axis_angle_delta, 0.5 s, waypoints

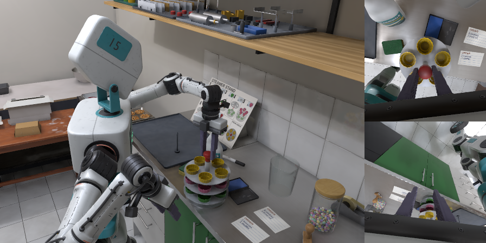R 263 -369 212, 34 37 -86, -73 68 1, 44. L 446 -48 208, 0 0 -100, 68 -74 0, 36. Base. Camera 197 -1117 878, 12 89 -43, 99 -12 2

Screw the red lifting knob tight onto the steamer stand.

right position: 0.0 0.0 0.0
left position: 0.0 0.1 0.1; rotation: 0.00 0.00 -1.00 62.9; gripper: 2.4
